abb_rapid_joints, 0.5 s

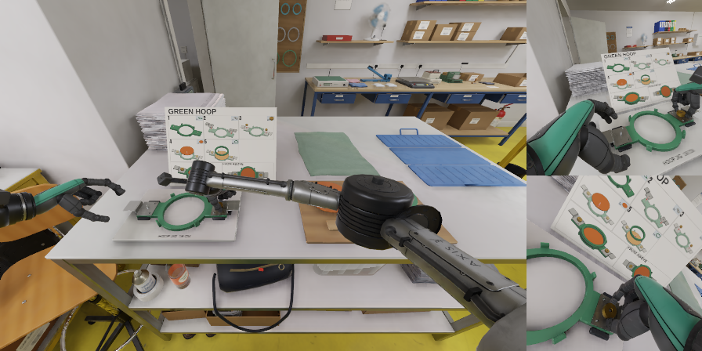R joints 74 -4 -89 71 37 -82 84, 507 140 45, 0 0 -100, 100 -10 0, 10, tips 10 29 124, 19 63 125, 6 45 69, -10 41 62, -21 40 56. L joints 70 101 -91 102 157 -28 -42, 437 411 122, 22 -57 -79, -97 0 -26, 66, tips 15 -6 124, 24 -87 125, 6 -87 126, -10 -41 66, -21 -39 60. Torso joints 424. Base. Head 0 38. Camera 89 -1 496, 78 0 -62, 0 -100 0
T_ROB_R: MoveAbsJ [73.9,-3.7,-89.0,70.8,37.2,-81.6,84.5], vmax, fine, tool0;
T_ROB_R: g_MoveTo 10.2;
T_ROB_R: Set_thumb [10.2,28.8,124.3];
T_ROB_R: Set_index [18.5,63.4,124.8];
T_ROB_R: Set_middle [6.5,44.5,69.4];
T_ROB_R: Set_ring [-9.7,41.5,62.3];
T_ROB_R: Set_little [-21.4,40.4,56.1];
T_ROB_L: MoveAbsJ [70.4,100.6,-90.8,102.1,157.4,-27.8,-41.6], vmax, fine, tool0;
T_ROB_L: g_MoveTo 65.9;
T_ROB_L: Set_thumb [15.1,-6.3,124.4];
T_ROB_L: Set_index [24.2,-87.2,125.3];
T_ROB_L: Set_middle [6.5,-87.1,125.7];
T_ROB_L: Set_ring [-10.1,-40.5,66.0];
T_ROB_L: Set_little [-21.5,-38.8,59.7];
Set_torso [423.7];
Set_base [0.0,0.0,0.0];
Set_head [-0.1,38.0];

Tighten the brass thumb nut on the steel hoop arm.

T_ROB_R: MoveAbsJ [73.9,-3.9,-88.9,70.8,37.3,-81.6,84.5], vmax, fine, tool0;
T_ROB_R: g_MoveTo 19.3;
T_ROB_R: Set_thumb [13.5,22.9,124.1];
T_ROB_R: Set_index [17.0,69.7,124.8];
T_ROB_R: Set_middle [6.5,44.5,68.6];
T_ROB_R: Set_ring [-9.8,41.5,61.9];
T_ROB_R: Set_little [-20.8,40.5,55.2];
T_ROB_L: MoveAbsJ [70.3,100.6,-90.7,102.1,157.3,-27.8,-41.6], vmax, fine, tool0;
T_ROB_L: g_MoveTo 66.0;
T_ROB_L: Set_thumb [15.2,-5.8,124.4];
T_ROB_L: Set_index [24.2,-87.9,125.3];
T_ROB_L: Set_middle [6.5,-86.9,125.7];
T_ROB_L: Set_ring [-10.1,-40.5,65.4];
T_ROB_L: Set_little [-21.2,-38.7,59.7];
Set_base [0.1,0.1,0.0];
